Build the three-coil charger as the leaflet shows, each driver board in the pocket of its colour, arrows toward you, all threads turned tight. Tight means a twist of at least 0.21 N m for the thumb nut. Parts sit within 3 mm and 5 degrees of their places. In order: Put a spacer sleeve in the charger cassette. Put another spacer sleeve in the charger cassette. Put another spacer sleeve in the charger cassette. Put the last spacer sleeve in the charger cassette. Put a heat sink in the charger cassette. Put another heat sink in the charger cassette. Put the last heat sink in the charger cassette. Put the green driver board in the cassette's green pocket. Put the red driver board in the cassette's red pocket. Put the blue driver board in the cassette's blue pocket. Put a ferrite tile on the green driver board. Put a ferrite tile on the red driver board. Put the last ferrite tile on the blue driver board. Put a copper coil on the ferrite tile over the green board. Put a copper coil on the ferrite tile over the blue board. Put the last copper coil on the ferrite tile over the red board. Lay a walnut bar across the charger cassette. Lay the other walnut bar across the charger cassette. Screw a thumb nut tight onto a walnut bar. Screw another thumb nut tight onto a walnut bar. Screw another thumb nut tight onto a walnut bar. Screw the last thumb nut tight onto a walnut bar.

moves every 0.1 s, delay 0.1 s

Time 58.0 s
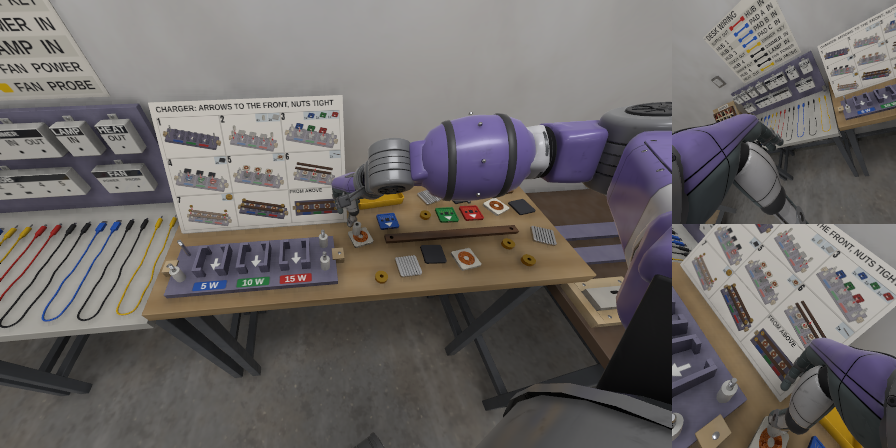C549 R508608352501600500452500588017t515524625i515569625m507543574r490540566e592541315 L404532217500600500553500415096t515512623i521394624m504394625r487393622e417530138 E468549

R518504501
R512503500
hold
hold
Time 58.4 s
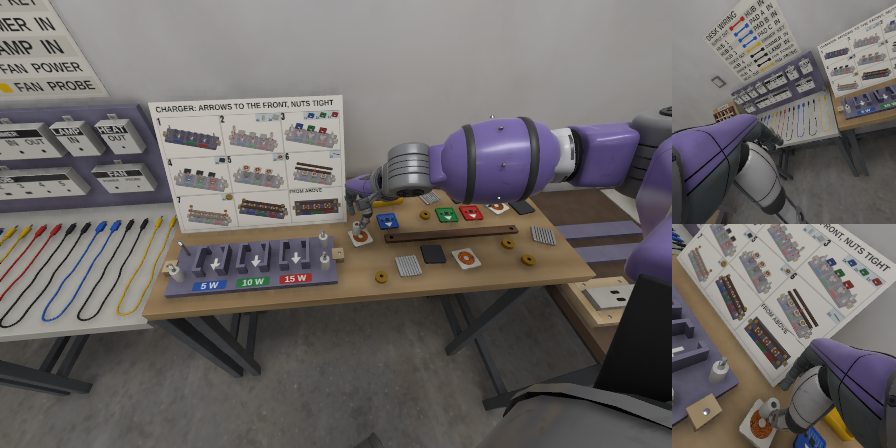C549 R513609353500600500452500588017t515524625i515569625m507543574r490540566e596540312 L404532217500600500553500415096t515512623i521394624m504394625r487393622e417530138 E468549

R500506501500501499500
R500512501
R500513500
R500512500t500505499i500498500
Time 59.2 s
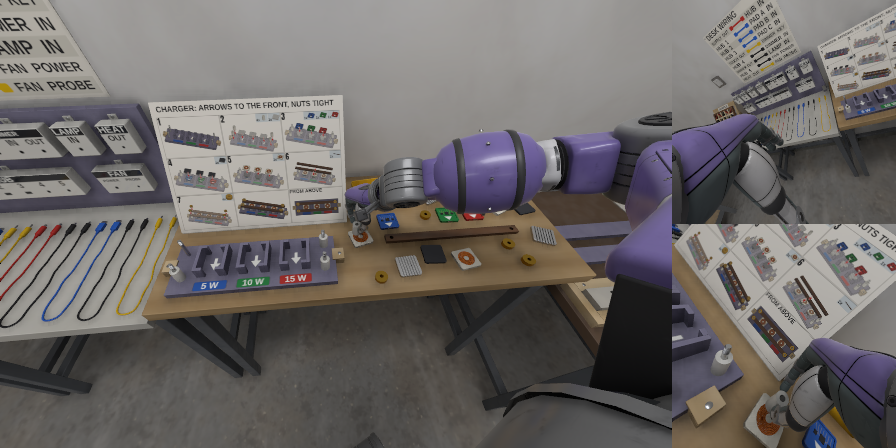C549 R514616353501600500453500588008t515531624i515565625m507543574r490540566e594542312 L404532217500600500553500415096t515512623i521394624m504394625r487393622e417530138 E468549

Ri500495500
Rt500499500i500499500
Rt500504499i501495499m500500499r500500499
Rt501509497i502491497m500500497r500500497
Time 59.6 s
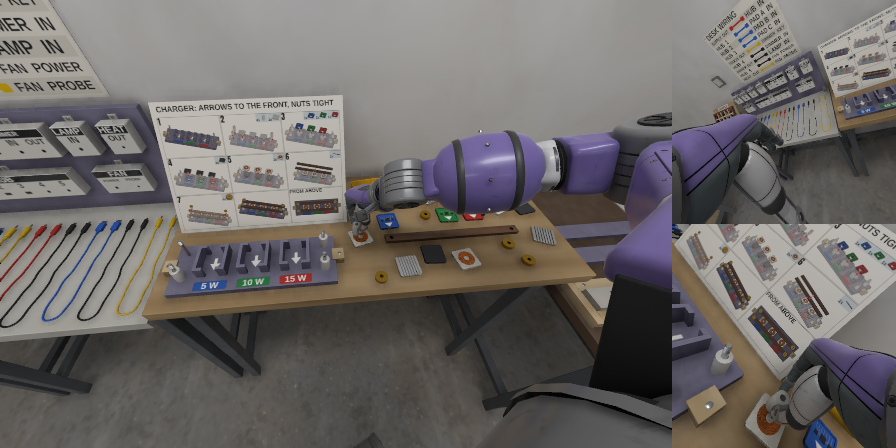C549 R514616353501600500453500588007t515531624i515562626m507543574r490540566e594542312 L404532217500600500553500415096t515512623i521394624m504394625r487393622e417530138 E468549

Rt501511497i502490497
Rm500500497r500500497
R500498500t501511497i501490497m500500497r500500497
R500491500m500500497r500500497
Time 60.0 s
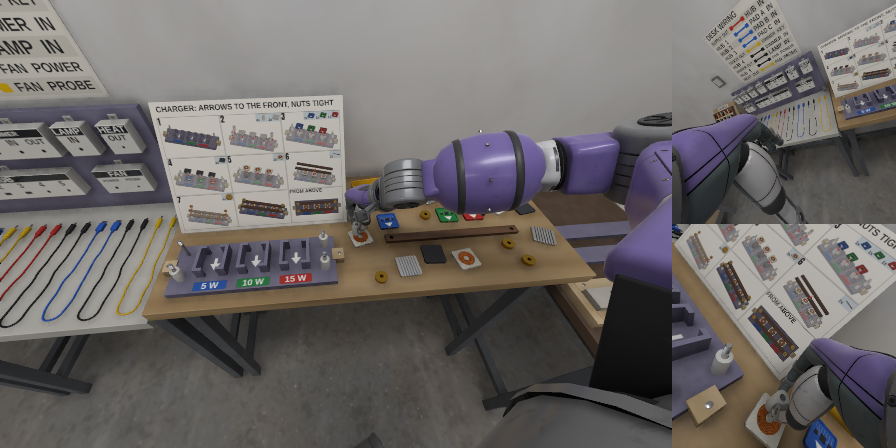C549 R514616353501600500453500588005t515532624i516561625m507543570r490540562e594542312 L404532217500600500553500415096t515512623i521394624m504394625r487393622e417530138 E468549

R498483500m500500497r500500497
R487480500
R474482500m500500497r500501497e482499514
R462487501
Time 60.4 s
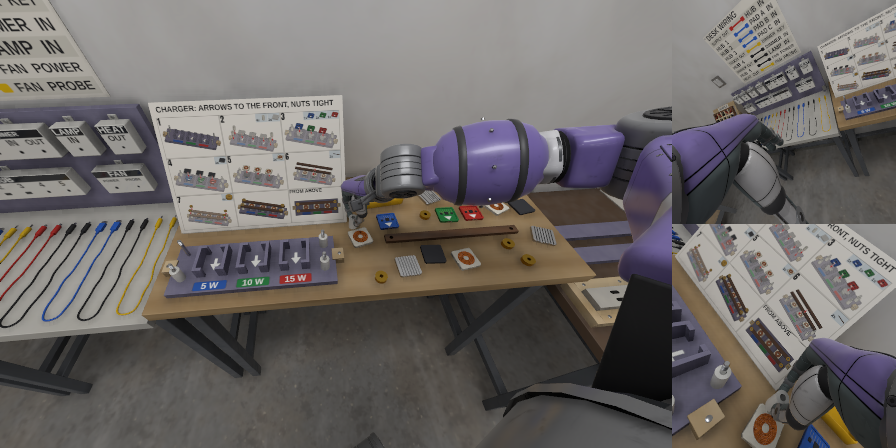C549 R508608353500600500453500588005t515532624i516561625m507543567r490540558e591541315 L404532217500600500553500415096t515512623i521394624m504394625r487393622e417530138 E468549

R454490502m500500497
R450493500r500501499
R450495500
R450495499m500501499r500501499
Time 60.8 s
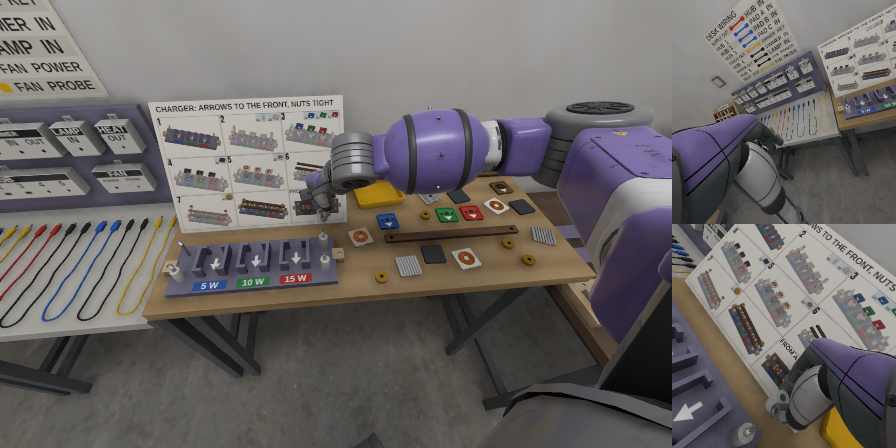C549 R487605353501600500453501588005t515532624i516561625m507543564r490542557e573545324 L404532217500600500553500415096t515512623i521394624m504394625r487393622e417530138 E468549

R450495498e453504514
R451495496e453502511
R452495493e454503507
R452495491e454503503
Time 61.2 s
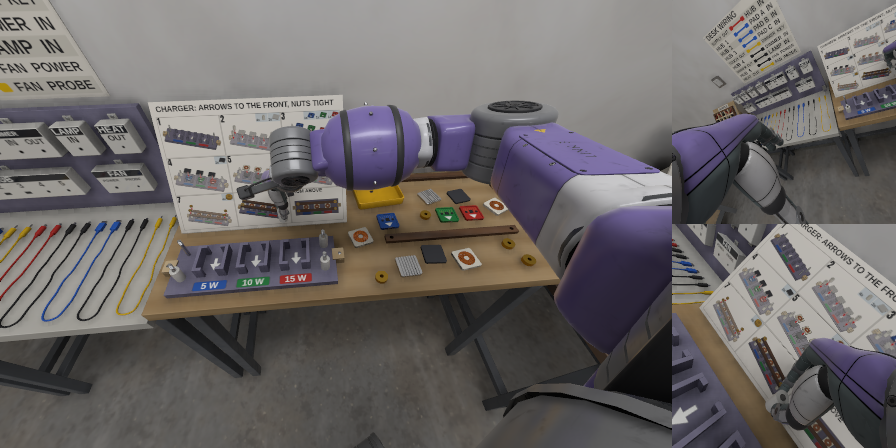C549 R465603351501600500453501588006t515532624i516561625m507544563r490542556e552547329 L404532217500600500553500415096t515512623i521394624m504394625r487393622e417530138 E468549

R451494489e453502500
R451495486e453501498
R453496485e454501495
R454495483e455500491
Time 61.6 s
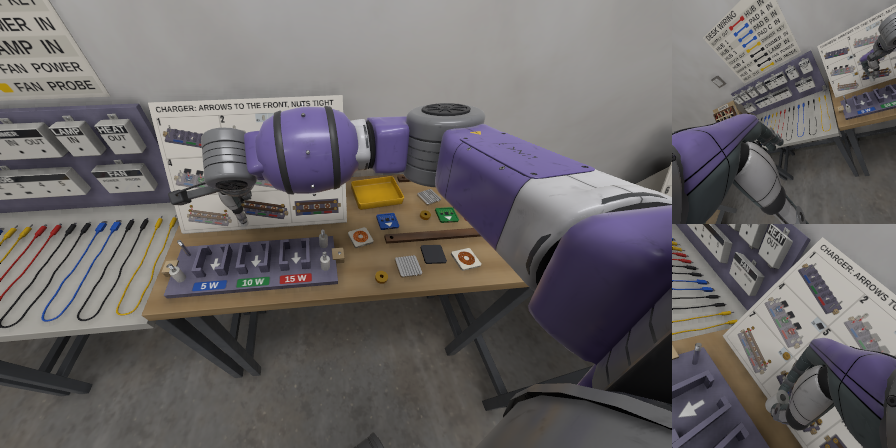C549 R444601345501600500453501588006t515532624i516561625m507544563r490542556e531547328 L404532217500600500553500415096t515512623i521394624m504394625r487393622e417530138 E468549

R453494482e454498488
R454495482e455498485
R456497482e458498483
R463499485
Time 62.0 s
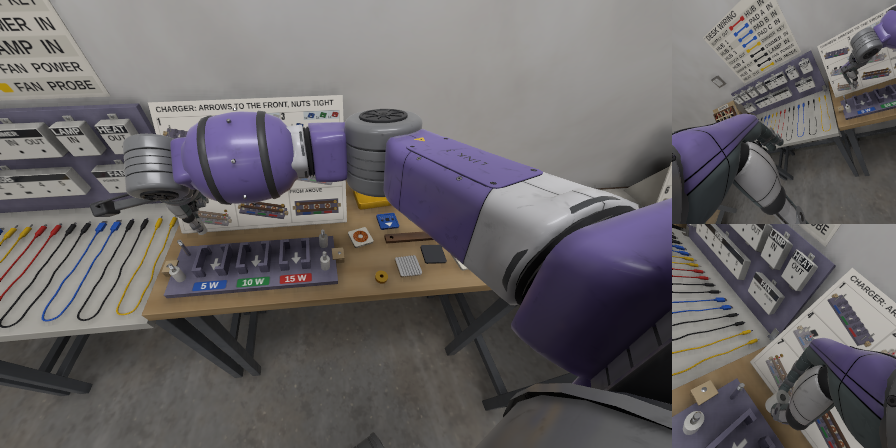C549 R423598337501600500453501588006t515532624i516561625m507544563r490542556e510546321 L404532217500600500553500415096t515512623i521394624m504394625r487393622e417530138 E468549

R475503490
R487502494
R496501498
hold
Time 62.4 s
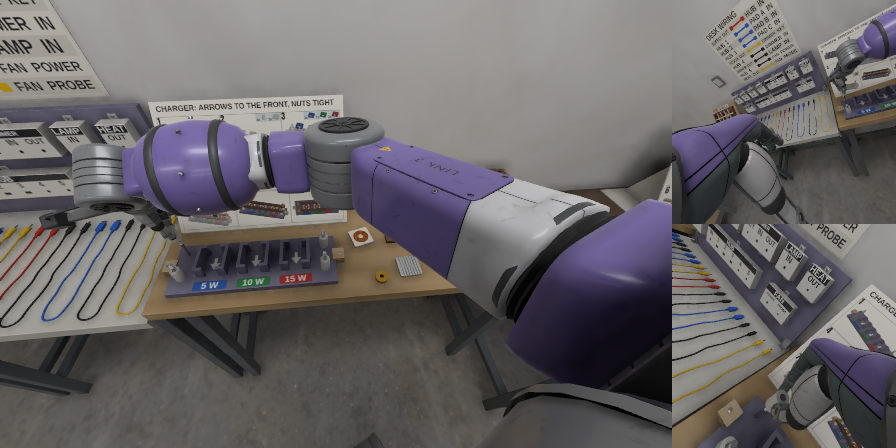C549 R416599334501600500453500588006t515532624i516561625m507544563r490542556e504547317 L404532217500600500553500415096t515512623i521394624m504394625r487393622e417530138 E468549

hold
hold
R501503500500499501500
R502505501
R501505501
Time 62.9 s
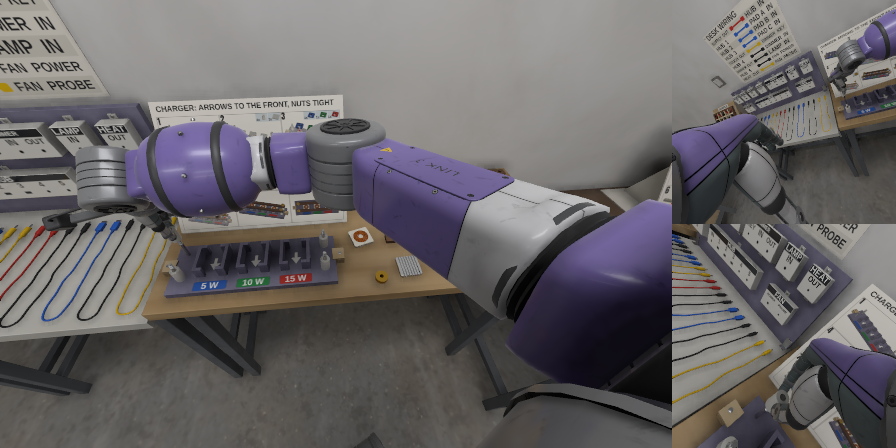C549 R417600334500600500452500588006t515532624i516561625m507544563r490542556e505548318 L404532217500600500553500415096t515512623i521394624m504394625r487393622e417530138 E468549

R500505500
R500505499
R500505500
R500505500
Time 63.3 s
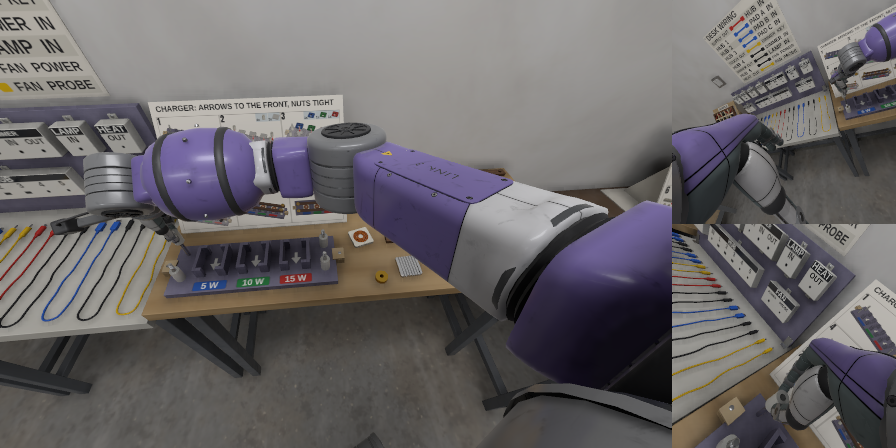C549 R417602334500600500452500588006t515532624i516561625m507544563r490542556e505549317 L404532217500600500553500415096t515512623i521394624m504394625r487393622e417530138 E468549

R500505500
R500505500
R500505500
hold
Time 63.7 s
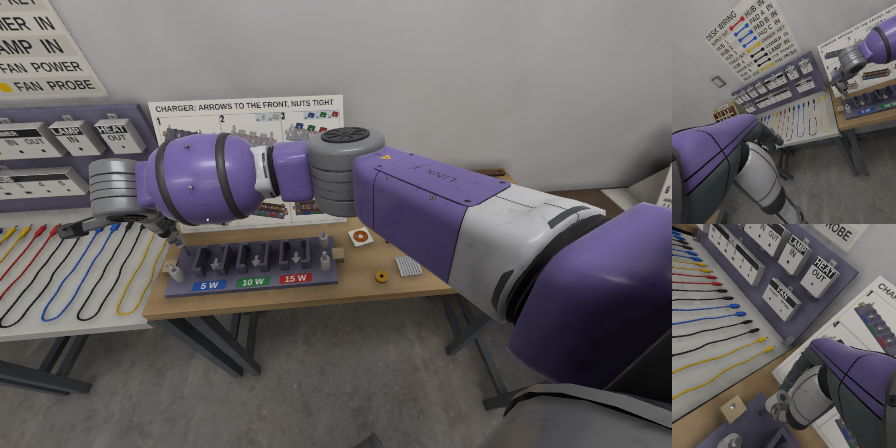C549 R417605334500600500452500588006t515532624i516561625m507544563r490542556e505550317 L404532217500600500553500415096t515512623i521394624m504394625r487393622e417530138 E468549

R500501500
hold
hold
R500508500501500500500
R500517500
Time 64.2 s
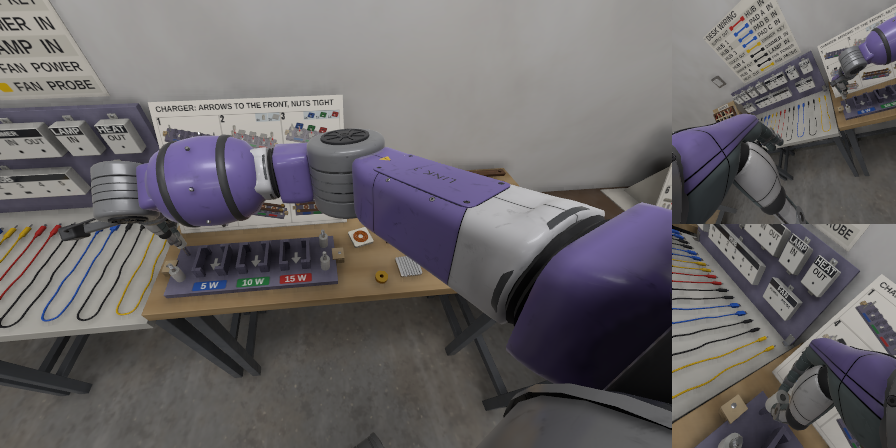C549 R417606334500600500452499588006t515532624i516561625m507544563r490542556e504551317 L404532217500600500553500415096t515512623i521394624m504394625r487393622e417530138 E468549

R500520500501501500500
R500517500
R500513499501500500500e499503497
R500507499
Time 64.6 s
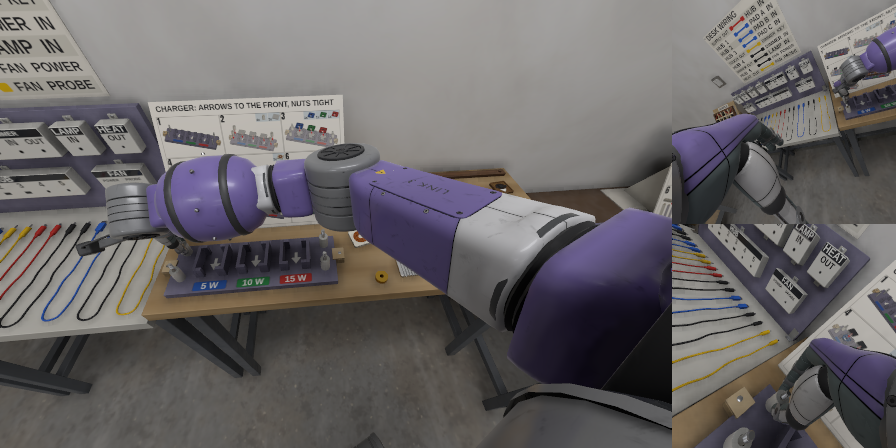C549 R417614334500600502453498588006t515532624i516561625m507544563r490542556e504554315 L404532217500600500553500415096t515512623i521394624m504394625r487393622e417530138 E468549

R500503500
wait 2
R500500500t501505499i501495499
R500499500t500499500i500499500
Ri500501500
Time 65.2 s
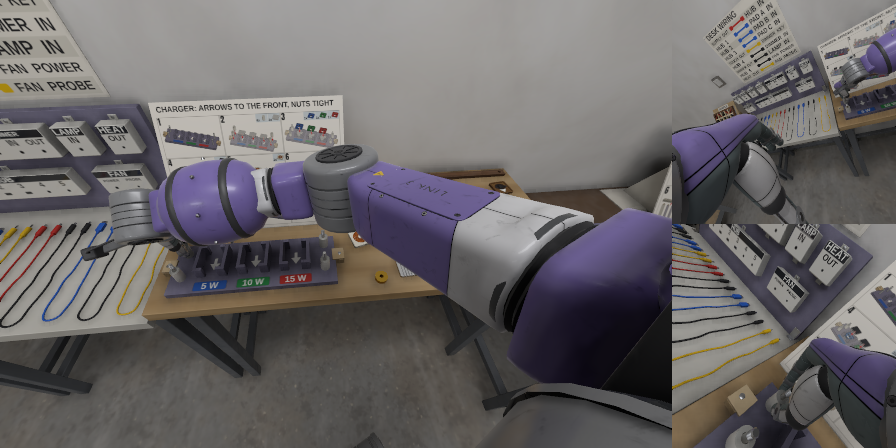C549 R417614334500600502452498588007t516532624i516562626m507544563r490542556e504554315 L404532217500600500553500415096t515512623i521394624m504394625r487393622e418530138 E468549

R500497500t500499500i500501500
R500489500t500498500i500502500
R500479500t500497500i500503500
R500472500
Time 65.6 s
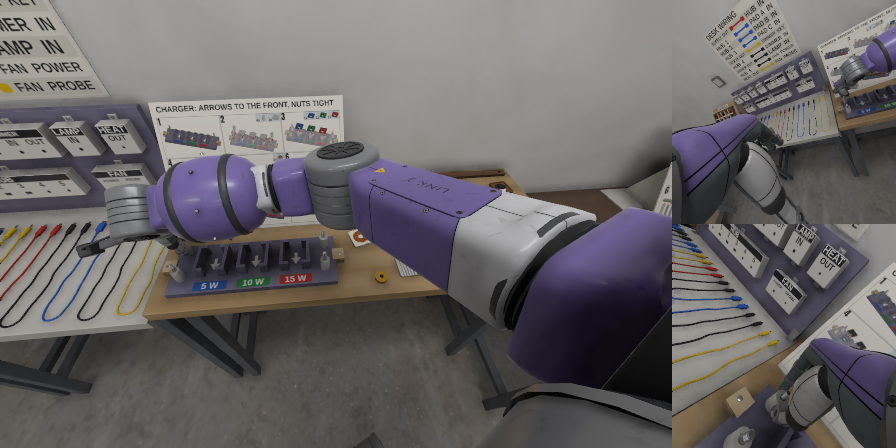C549 R417610334500600502452498588011t515529624i516564626m507544563r490542556e504552316 L404532217500600500553500415096t515512623i521394624m504394625r487393622e418530138 E468549

R500471500i500502500m500500502r500499504
R500482501m500499507r500498506
R500495500m499499509r500498508
Rt500499500m499500506
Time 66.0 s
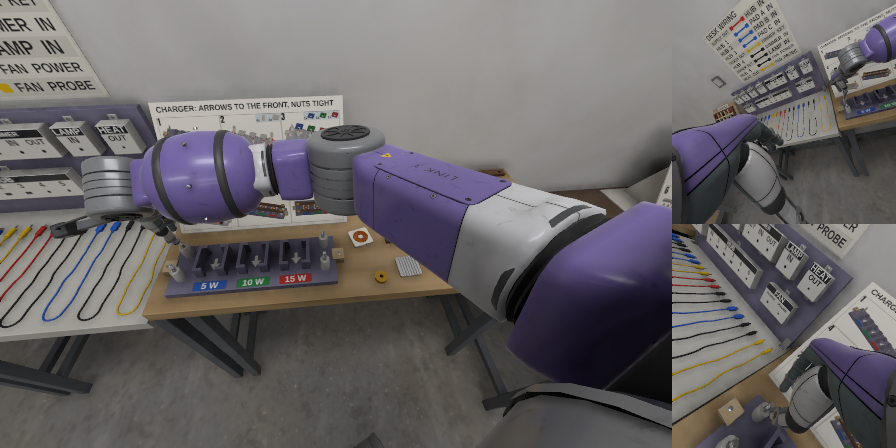C549 R417602334500600502452498588012t515528624i516566626m507543570r490540562e505549317 L404532217500600500553500415096t515512623i521394624m504394625r487393622e418530138 E468549

Rm499500504r500500504
Ri500501500m500500502
Rt500496501i499506501
Rt499484503i498518502
Rt500471501i499530500
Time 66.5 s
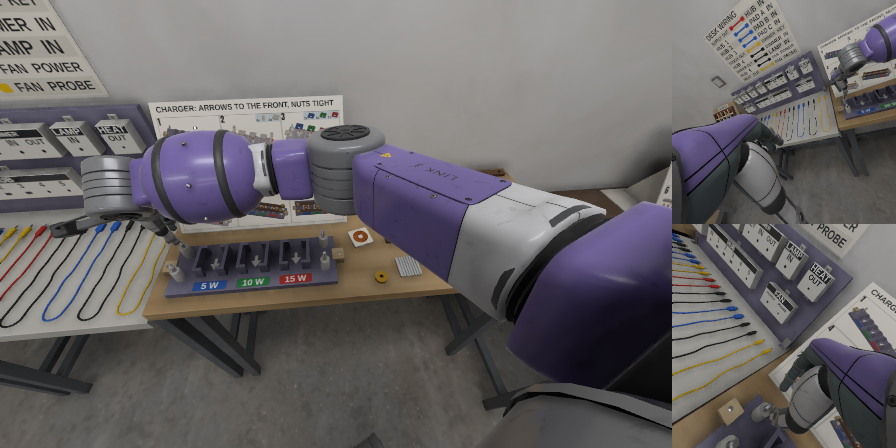C549 R417602334500600502452498588018t515525625i515571627m506543573r490540566e504549317 L404532217500600500553500415096t515512623i521394624m504394625r487393622e418530138 E468549

Rt500468498i500530497m500500501
Rt500477496i501520496
Rt500488497
hold
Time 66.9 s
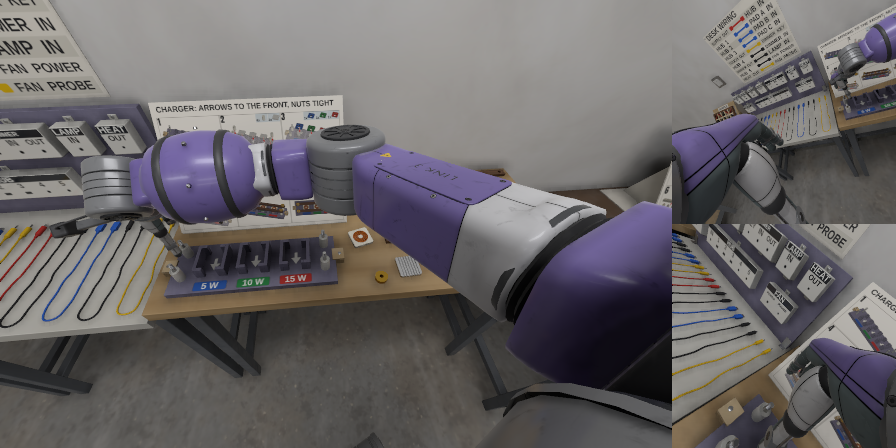C549 R417602334500600502452498588068t515491624i515604624m506543574r490540566e504549317 L404532217500600500553500415096t515512623i521394624m504394625r487393622e418530138 E468549

hold
R514501497500501500500t500507501i500498501e511499507
R529503494500503499500t500513502i500492502e524501513
R540504493500504499500t500514500i500489502e532504515
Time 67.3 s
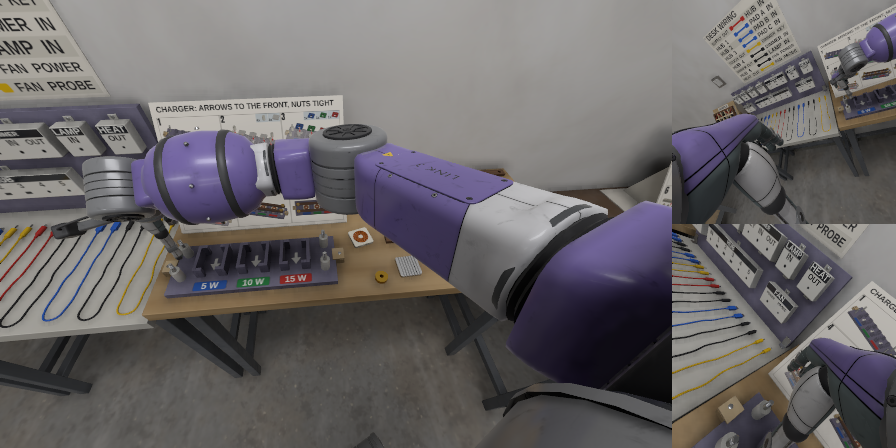C549 R421602334500600502453498588066t515492624i515604624m506543574r490540566e510549320 L404532218500600500553500415096t515512623i521394624m504394625r487393622e418530138 E468549

R547506491500504499500t500513494i500489500e538505515
R550506491500504499500t500511488e540505514
R549506491499504499500t500507490i500497497e539505511
R549506492499504498500t500502495i500494490e539504508
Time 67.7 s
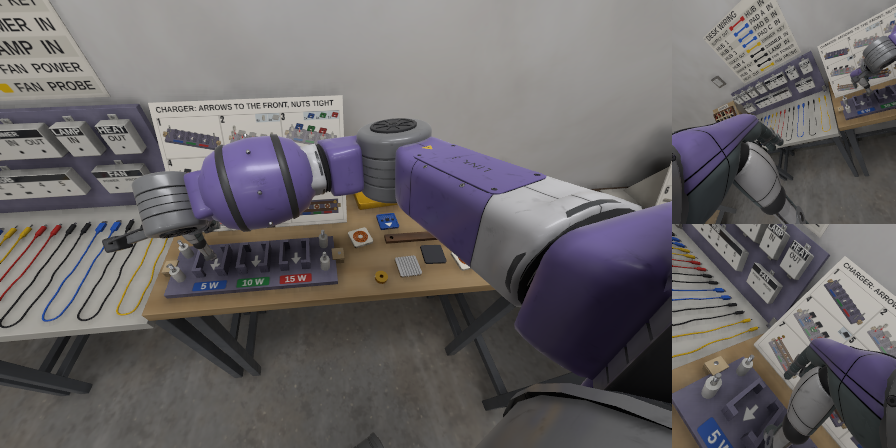C549 R441604330501600503459498591041t515510616i515590626m506543574r490540566e527551326 L404532217500600500553500415096t515512623i521394624m504394625r487393622e417530138 E468549

R550505493500504498500t500502495i500495492e539502506
R551506493500504498500i500497492e541502504
R551506493499504498500i500497493e541502502
R550506494499504498500t500503499i500498500m500500499e541500500
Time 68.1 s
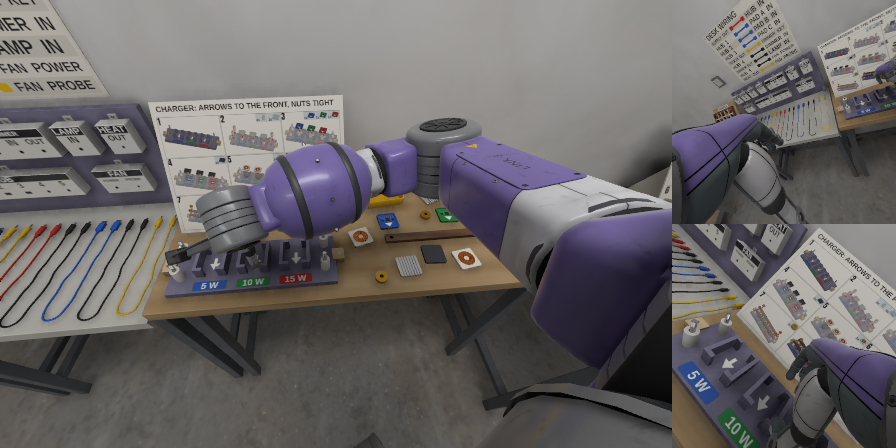C549 R463607327503600503464499593035t515513610i515583616m506543574r490540566e545552328 L404532217500600500553500415096t515512623i521394624m504394625r487393622e417530138 E468549

R550506495500504498500t500500499i500499498m500501500e542499497
R551506496500505499500t500501500i500498499m500501500e544497494
R551506497500505499500t500503500i500495498m500500498r500500498
R550506499500504499500t500499500i500500497m500499500r500500501
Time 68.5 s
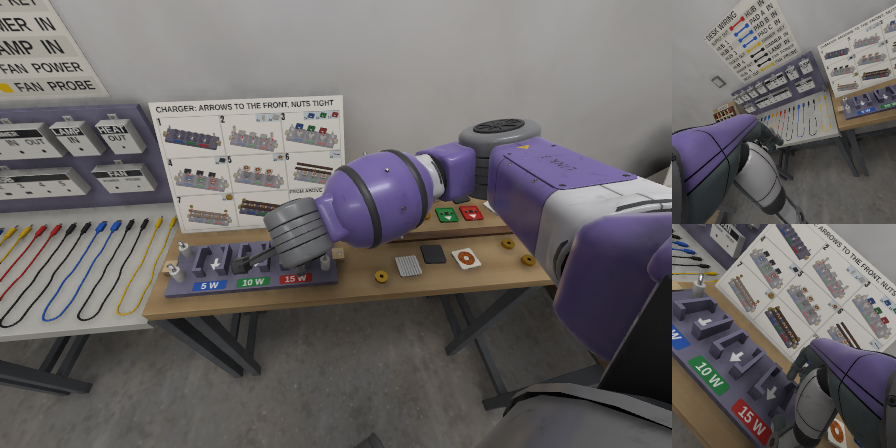C549 R486609325504600502471499596033t515514609i515580613m506544574r490540566e564551326 L404532218500600500553500415096t515512623i521394624m504394625r487393622e418530138 E468549

R550506500499504498500r500500501
R550506502500504498500m500500501r500500501
R549505504500504499500
R550505505500504499500
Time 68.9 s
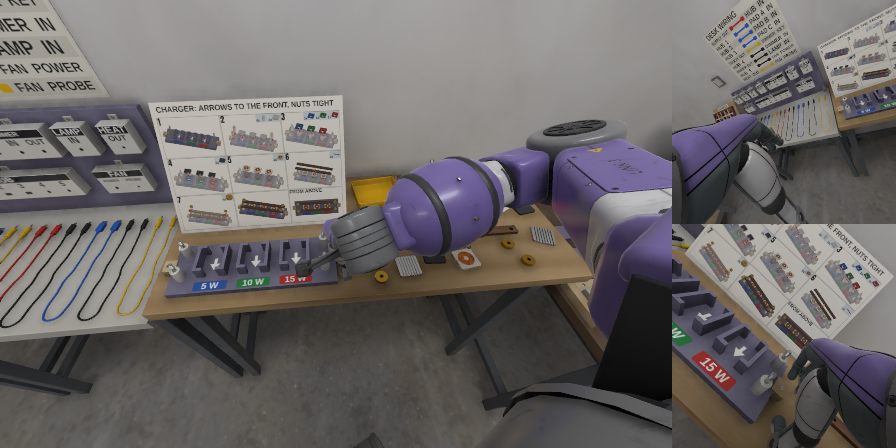C549 R508612325506600502476499597034t515513609i515581610m506543574r490540566e585547317 L404532217500600500553500415096t515512623i521394624m504394625r487393622e418530138 E468549

R551506505500504499500
R550507505500504499500
R549508505500504498500
R541511505500504498500
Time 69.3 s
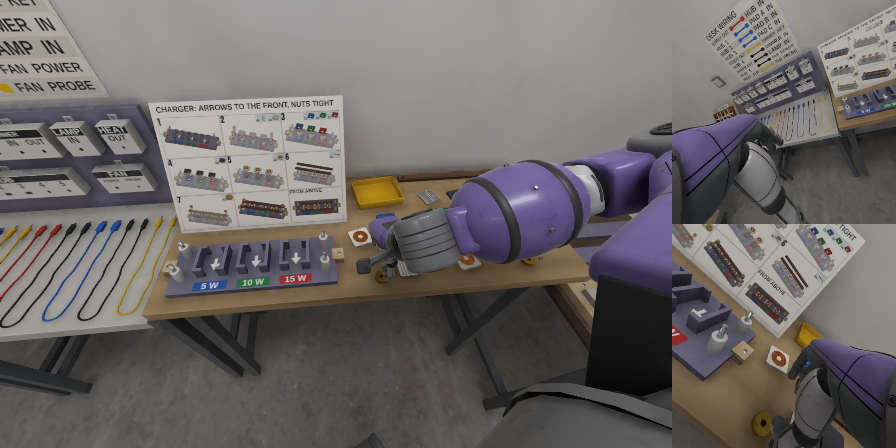C549 R530614327507600502482500598034t515513609i515581610m506544574r490540566e604538304 L404532217500600500553500415096t515512623i521394624m504394625r487393622e418530138 E468549

R530513504500503499500
R517509502
hold
hold
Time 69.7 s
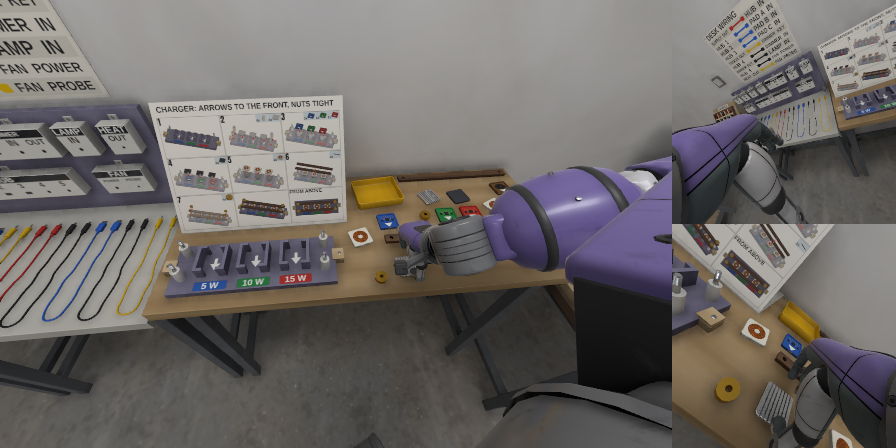C549 R541619329509600501486500599034t515513609i515581610m506544574r490540566e608535299 L404532217500600500553500415096t515512623i521394624m504394625r487393622e418530138 E468549

hold
hold
R500507501
R500515502
R500516501
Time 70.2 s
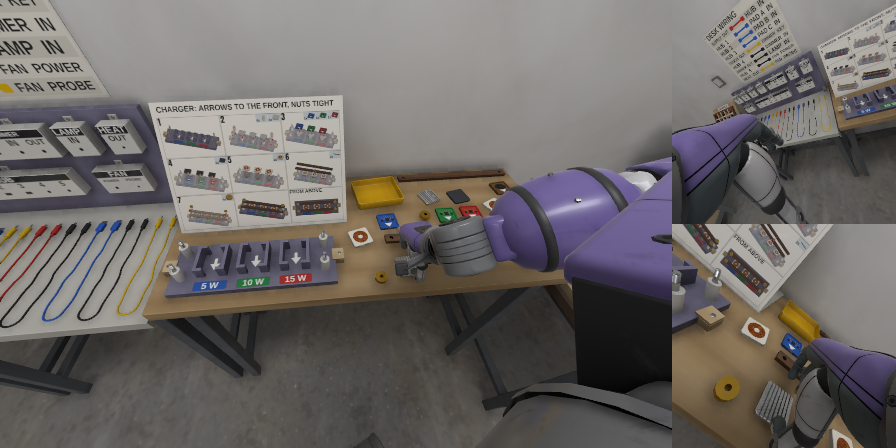C549 R541621329509600501486500599034t515513609i515581610m506544574r490540566e607537301 L404532218500600500553500415096t515512623i521394624m504394625r487393622e418530138 E468549

R500512500t501503497i501497497
R500508500t501505497i501495497
R500506500t501505498i501495498
Rt501505500i501495500
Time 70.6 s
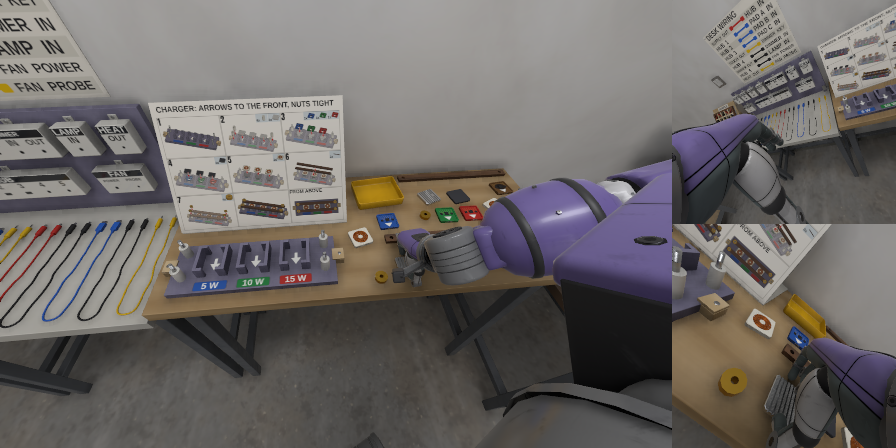C549 R541626329509600501486500599028t516517607i516577607m506544574r490540566e605539302 L404532218500600500553500415096t515512623i521394624m504394625r487393622e418530138 E468549

Rt500502500i500498500
Rt500506499i501494499m500500498r500500498
Rt500511497i501490497m500500497r500500497
Rt501512497i502488496m500500497r500500497
Rm500500497r500500497
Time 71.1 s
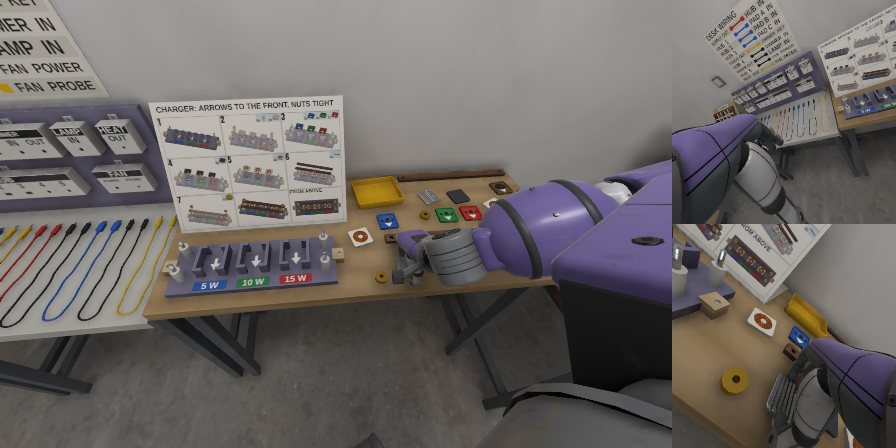C549 R541626329509600501486500599028t516518607i516577608m506544572r490540564e605539302 L404532218500600500553500415096t515512623i521394624m504394625r487393622e418530138 E468549

Rm500500497r500500497
R500502500m500500497r500500497
R500500500m500500497r500500497
R500490500
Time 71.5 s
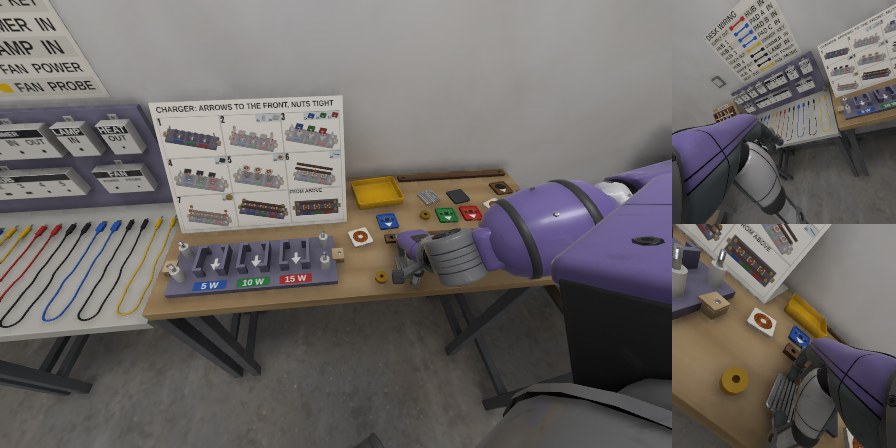C549 R541626329509600501486500599028t517518607i517577608m506544568r490540560e605539302 L404532218500600500553500415096t515512623i521394624m504394625r487393622e418530138 E468549

R498477501m500500497r500501497
R490464504500500499500
R481460507499501498500
R469466511498501498500m500501498r500501499
